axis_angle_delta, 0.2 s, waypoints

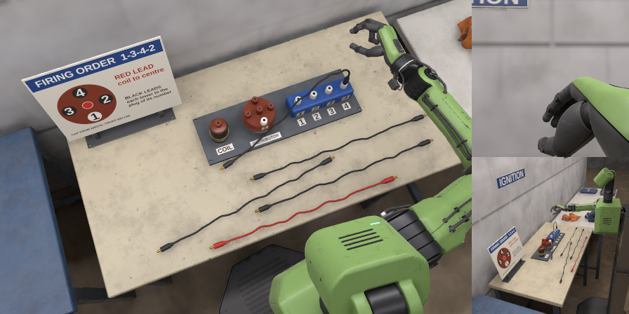R 576 -471 274, 73 41 -55, 69 -40 61, 24, tips 15 28 125, 23 66 126, 6 66 125, -10 40 66. Base. Camera 140 136 1242, 28 -15 -95, -47 -88 0

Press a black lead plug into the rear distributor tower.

position: 1.6 1.1 1.4; rotation: -0.61 0.16 -0.78 13.8; gripper: 2.3; thumb: 0.1 0.0 0.0; index: 0.0 0.0 0.0; middle: 0.0 0.0 0.0; ring: 0.0 0.0 -0.1
base: 0.0 0.0 0.0
